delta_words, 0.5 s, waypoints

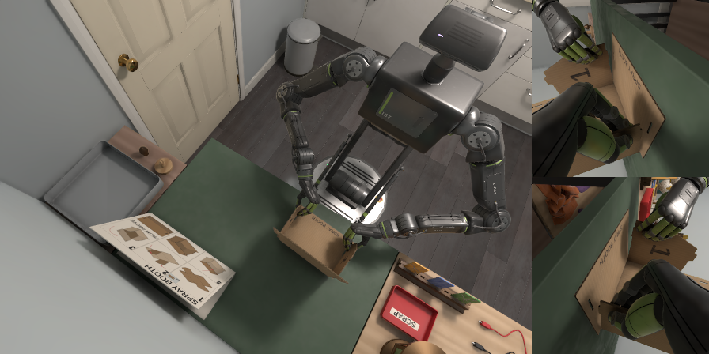R 166 1129 348, -48 61 -63, 80 -1 -61, 0, tips 15 32 124, 21 45 124, 3 45 123, -12 46 121, -28 49 109. L 340 1130 215, -49 60 -63, 80 1 -60, 0, tips 15 -32 124, 24 -44 123, 4 -45 122, -12 -46 121, -28 -49 109. Base. Camera 1177, 2 91 40, 100 -3 0

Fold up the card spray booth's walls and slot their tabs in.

R right 3 down 12 away 2 tipaway 1t504520493i499490495m501496499r499500500l500500500 L down 9 away 4 tipaway 1t504480493i495510495m500501500r500500500l500499500 B500500500
